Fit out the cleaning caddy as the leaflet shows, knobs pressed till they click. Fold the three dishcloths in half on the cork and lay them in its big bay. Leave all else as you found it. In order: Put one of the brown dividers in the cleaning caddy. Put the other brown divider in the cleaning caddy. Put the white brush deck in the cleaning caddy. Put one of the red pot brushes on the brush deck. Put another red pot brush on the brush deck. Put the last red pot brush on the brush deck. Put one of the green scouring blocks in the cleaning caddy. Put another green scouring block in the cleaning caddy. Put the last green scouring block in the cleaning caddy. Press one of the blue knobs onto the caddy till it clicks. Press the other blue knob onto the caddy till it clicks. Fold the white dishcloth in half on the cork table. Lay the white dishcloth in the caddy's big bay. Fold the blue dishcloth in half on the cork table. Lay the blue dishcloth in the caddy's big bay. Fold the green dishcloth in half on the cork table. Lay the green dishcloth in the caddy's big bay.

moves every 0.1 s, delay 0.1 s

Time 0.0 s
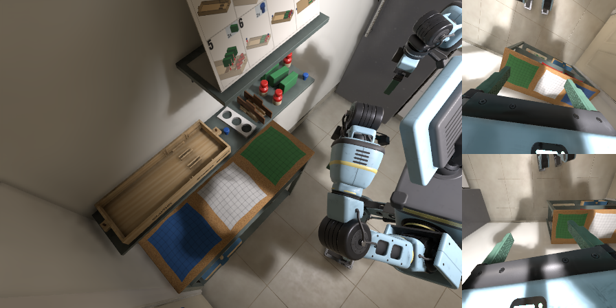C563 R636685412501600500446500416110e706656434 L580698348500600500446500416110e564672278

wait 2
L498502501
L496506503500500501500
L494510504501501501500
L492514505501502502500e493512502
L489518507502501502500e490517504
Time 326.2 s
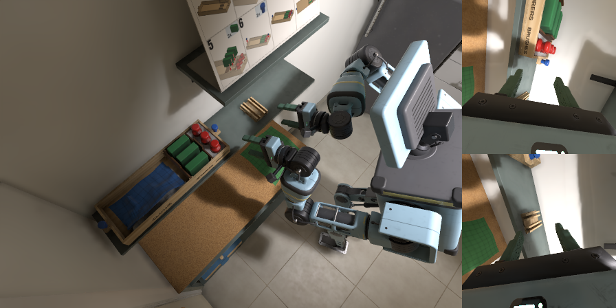C563 R540700394423540549472409530064e618681437 L508700363423540549471409529064e560753319

B489469500
B489470500
B489471499
B490473499
B491476500
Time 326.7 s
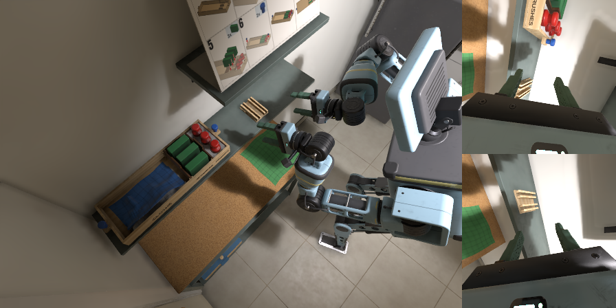C563 R552700406423540550472409530064e630681449 L521700375423540549471409529064e572753331

B492478500
B493480500
B494482500
B494484500
B495486500
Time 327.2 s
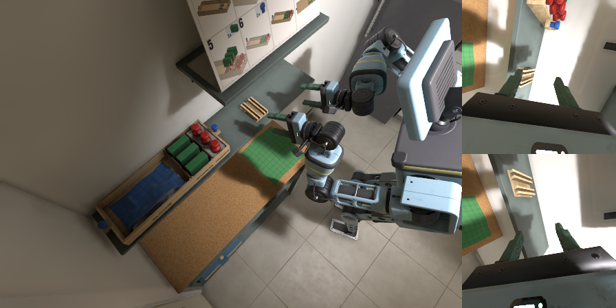C563 R561700415423540550472409530064e638681457 L529700384423540549471409529064e580753339

B496488500
B497491500
B498494500
B498497500
hold
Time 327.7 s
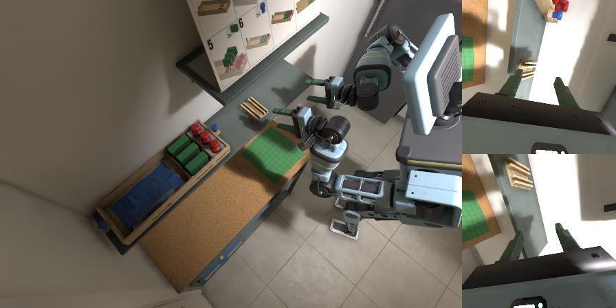C563 R565700419423540550472409530064e642681460 L533700388423540549471409529064e584753343

hold
L500500500
hold
hold
hold
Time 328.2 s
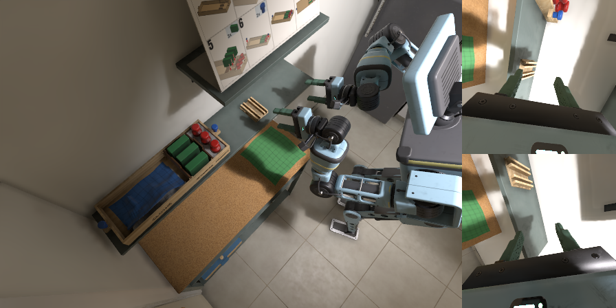C563 R565700418423540550472409530064e642681460 L533700387423540549471409529064e584753342

hold
R500503500 L500503500
R500521499498500498500 L500521498498500498500
R500540498495500495500 L500540497495500495500
R500549497494499494500 L500549496494500494500
R500549497494499494500 L500549496494500494500e514528489
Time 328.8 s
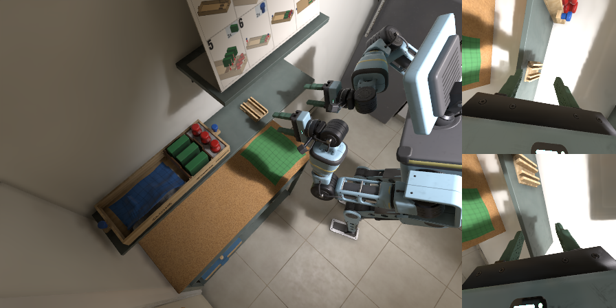C563 R565711418425546548468412534064e639687461 L533711387425546547467411533064e587761338

R501549496495499494500 L501549496494500494500e515527489
R501549497495500494500 L501548496494500495500e515525488
R501549497494500495500 L501549496494500495500
R501549497494499494500 L500549496493499494500
R500548498492499492500 L499548498491499492500
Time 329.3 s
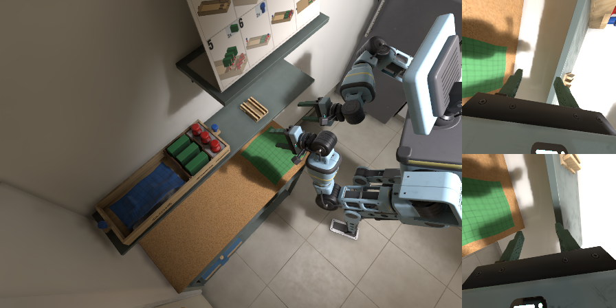C563 R566738416430558541458420543064e635702463 L534738384430558542458419542064e595775331

R498548500490500490500 L498548500490500489500
R497548501488500489500 L497548501489500488500e506506498
R496548501488500488500 L497548501488500488500e506505500
R497548501488500488500 L498547501488501489500e504503500
R498548500488500489500 L498547500489500489500e503503500
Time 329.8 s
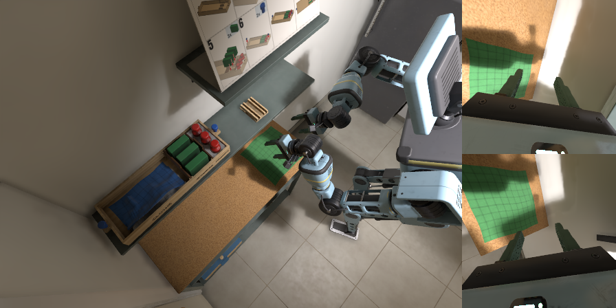C563 R564764416444578528444439556064e635717466 L532764384443578528444439556064e598778330

R498547500488500489500 L497547499489500488500e501501502
R497545500488500489500 L498546500488500488500
R496539502488500489500 L497539502488500489500
R496532504488500488500 L496531504488500489500
R495528504488499488500 L496527505488500488500
